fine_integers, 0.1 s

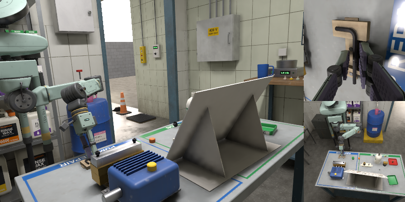R 659 48 26, 49 -10 -87, -85 19 -50, 15. Base. Camera 1293 -399 361, -60 77 -20, 79 60 -6
65870,4809,2630,-17258,21465,-5655,1488,0,0,0

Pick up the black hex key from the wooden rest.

65857,4828,2643,-17220,21412,-5749,0,6,18,1
